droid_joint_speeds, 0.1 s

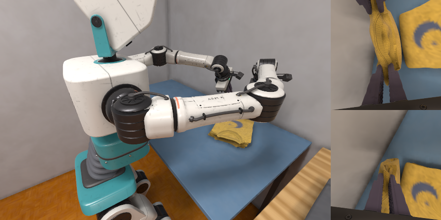R joints 90 25 -86 56 -97 57 98, 747 -151 190, 54 25 -80, -73 -33 -60, 12. L joints 98 -6 -102 53 -112 71 -3, 688 -29 188, 61 9 -79, -73 -33 -60, 11. Torso joints 330. Base. Camera -34 -520 555, 44 75 -50, 85 -52 -4

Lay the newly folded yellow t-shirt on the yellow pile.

[-0.04, 0.14, -0.08, 0.29, -0.11, 0.02, 0.17, 0.94, -0.04, 0.01, -0.02, 0.17, -0.03, 0.02, 0.18, 0.95, 0.000, 0.000, 0.000, 0.00]
